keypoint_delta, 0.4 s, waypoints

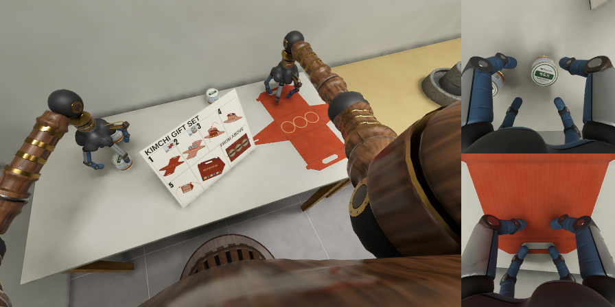R 259 799 820, 0 100 0, -94 0 33, 74, tips 0 -47 179, 47 0 179, 0 47 179, -47 0 179. L -479 736 423, -1 100 0, 87 1 -50, 119, tips 0 69 179, 70 0 179, 0 -70 179, -70 0 179. Base. Camera 1620, 0 87 49, 100 0 0

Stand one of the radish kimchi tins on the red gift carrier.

R499504500501501500501501500t500500500i500500500m500500500r500500500 L511500493504500496497502500t500500500i500500500m500499500r500500500
